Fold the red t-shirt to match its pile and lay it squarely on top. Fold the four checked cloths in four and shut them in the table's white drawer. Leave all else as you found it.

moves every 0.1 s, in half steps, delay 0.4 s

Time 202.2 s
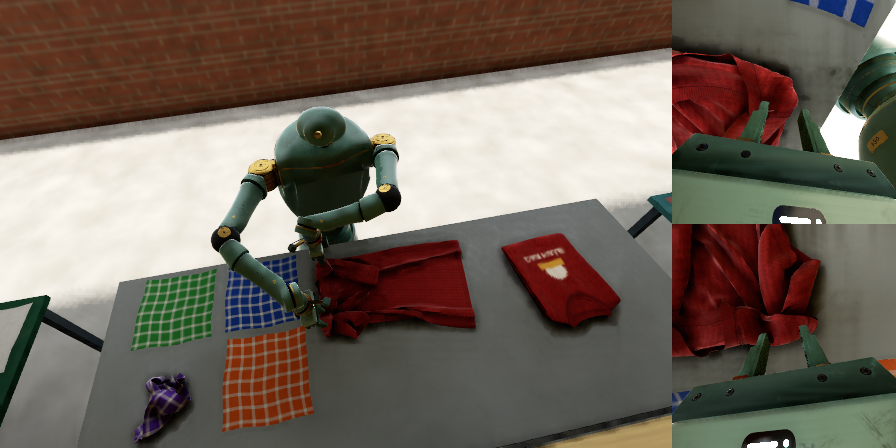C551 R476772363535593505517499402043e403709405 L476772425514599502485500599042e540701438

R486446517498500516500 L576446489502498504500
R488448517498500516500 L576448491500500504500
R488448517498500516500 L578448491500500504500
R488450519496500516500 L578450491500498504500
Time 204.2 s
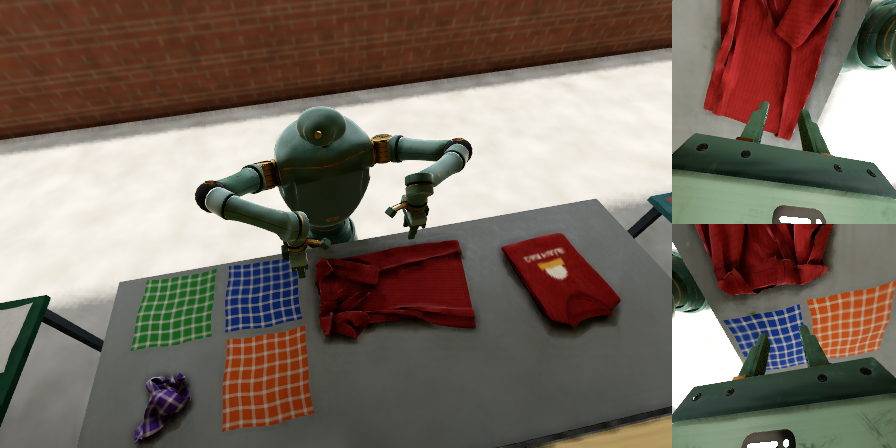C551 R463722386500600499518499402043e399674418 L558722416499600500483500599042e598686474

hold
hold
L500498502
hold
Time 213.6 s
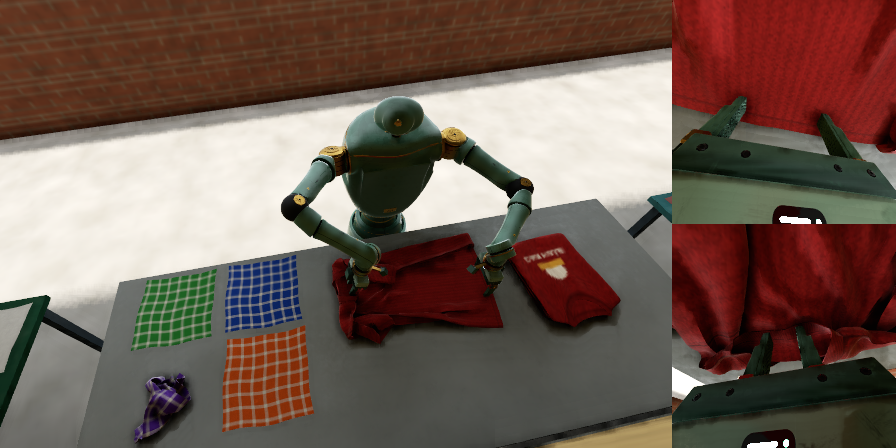C551 R503786397474596496517500401034e458702427 L627789402499600500491500600100e662728466

hold
R500504500500500500496
hold
R498504502500500500493
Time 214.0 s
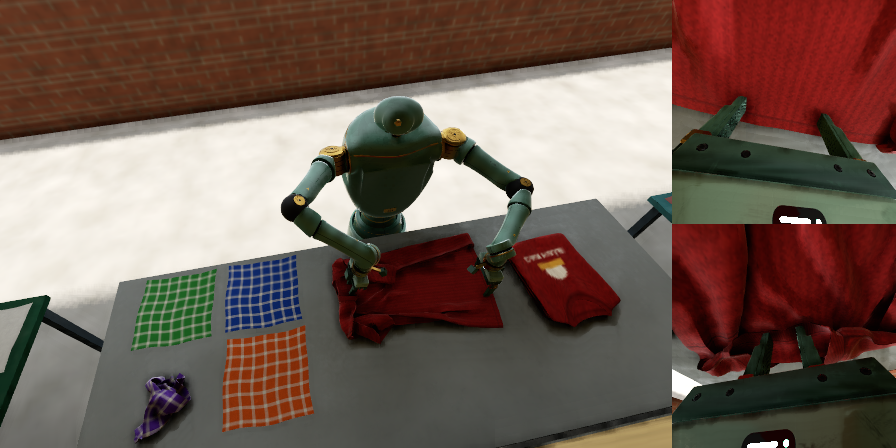C551 R502787397474596496517500401026e458702427 L627789402499600500491500600100e662728466

hold
R500504502500500500495
hold
R500502500500500500497
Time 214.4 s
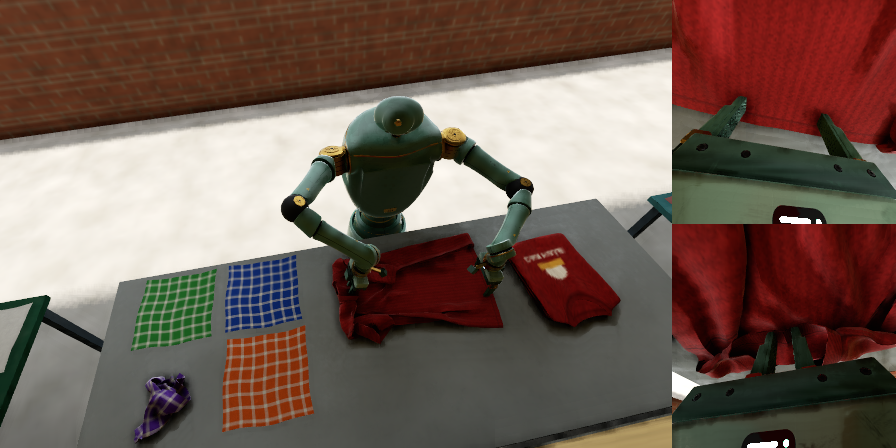C551 R502787397474596495517500401015e458703427 L627789402499600500491500600100e662728466

hold
R498504500
hold
hold
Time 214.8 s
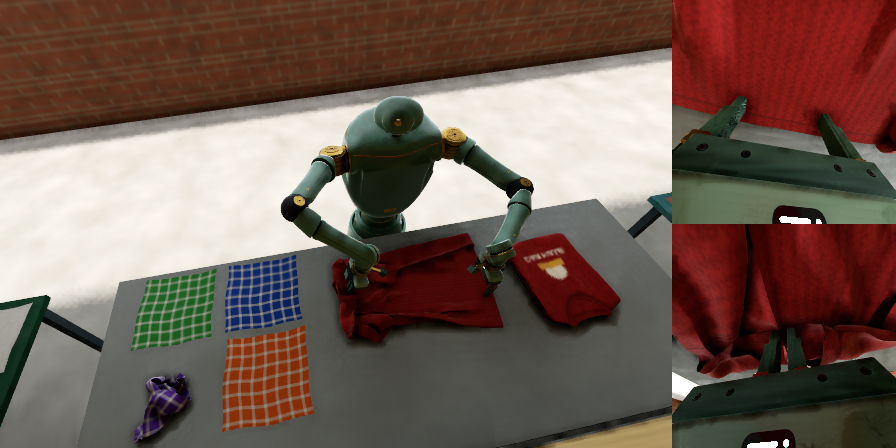C551 R502787397474597495517500401006e458703427 L627789402499600500491500600100e662728466

R500502500
hold
R500504500
hold
hold
hold
hold
hold
hold
R500502500
hold
hold
R498504500
hold
hold
hold
hold
R500502500
R500504500
hold
hold
hold
hold
hold
hold
hold
R500502500
hold
R500504500
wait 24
R500492500501500494500
R498484500504500486500
R492474497505500476495
R488466497505498472500 L502502502
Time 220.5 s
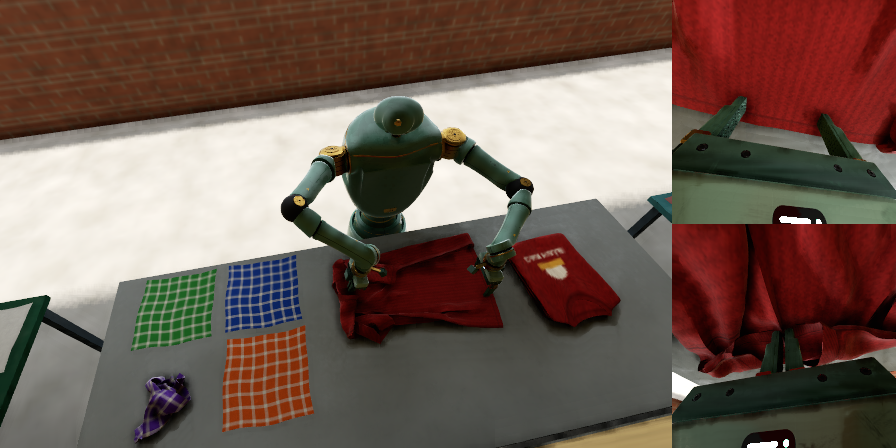C551 R502787397474597495517500401006e458703427 L627789402499600500491500600100e662728466

R484466496506498468500
R482472496506500468500
R478478495506500468500 L500504500
R478482497508500469500
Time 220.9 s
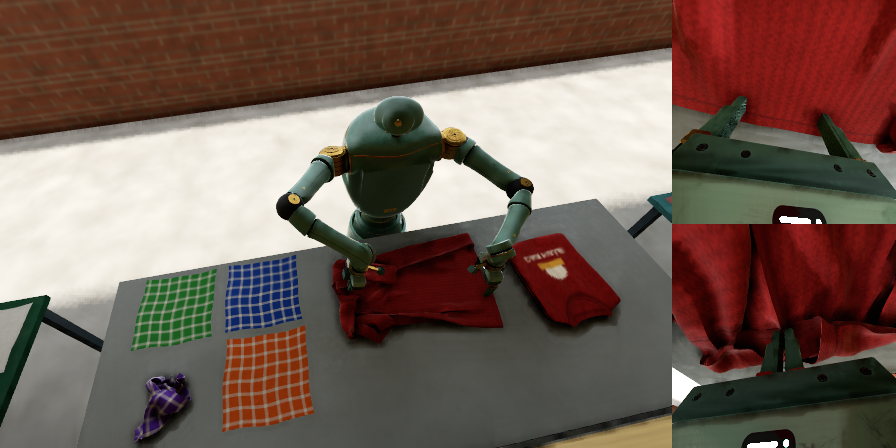C551 R501783397486599497517500402003e449702432 L627789402499600500491500600100e662728466

R476486497508500469500
R472488495506502468500
R468488494506502468500 L502502502
R466488494507500471500
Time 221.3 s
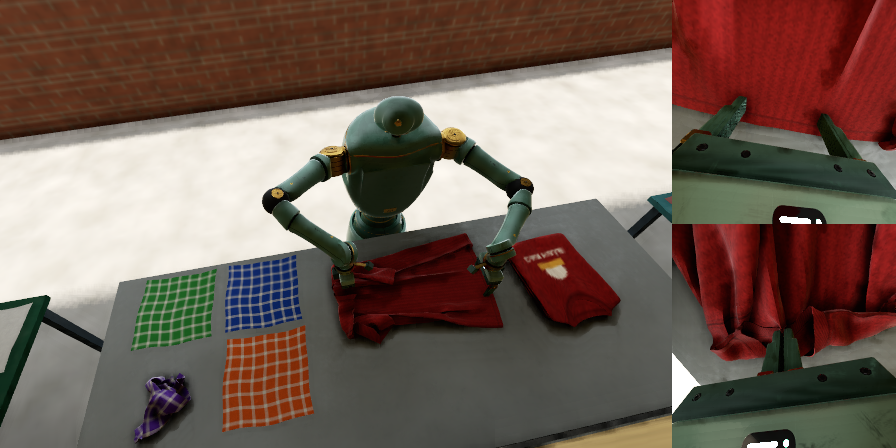C551 R497778396509600501518499402003e437705440 L627789402499600500491500600100e662728466

R470492495507500477500
R476494497504500482500 L502504500
R486498498501500490500
hold
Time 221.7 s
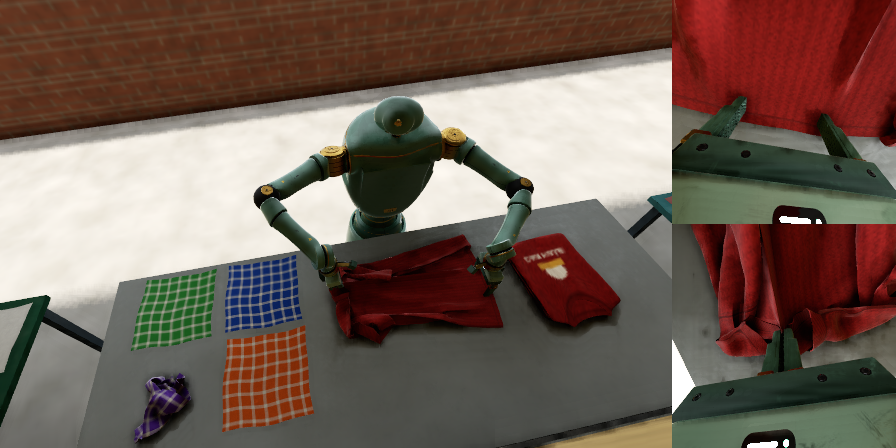C551 R491775395531595505518500402003e429709448 L627789402499600500491500600100e662728466

R498500500
hold
hold
hold
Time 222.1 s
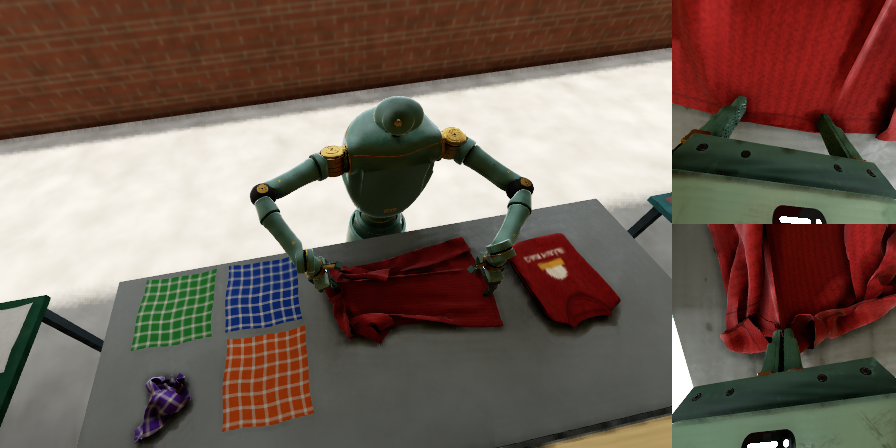C551 R488774394542590507518500402003e427711450 L627789402499600500491500600100e662728466

hold
R508506503499500506500
R518512504498500514500
R531520508497500524500
R539524509495500530500
R539524509494500534500
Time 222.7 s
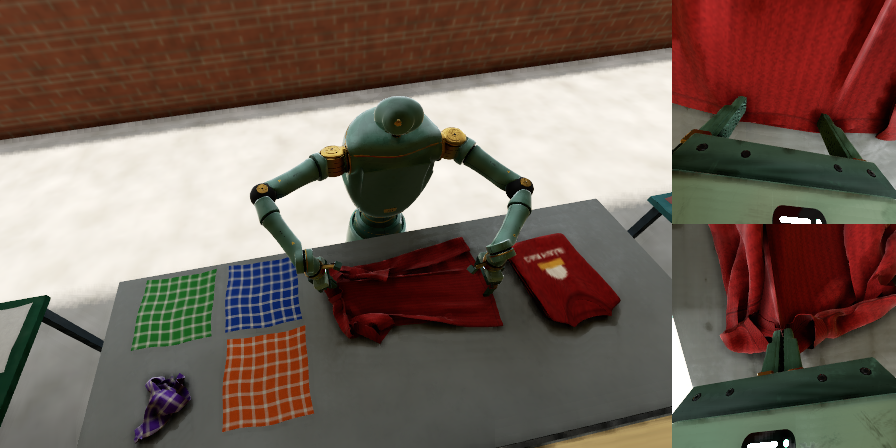C551 R488774395541591507518500402003e427711450 L627789402499600500491500600100e662728466

R534518506494500534513
R528510503492500531500
R524504501493500529534e551470464
R523498497495500530500e554470464
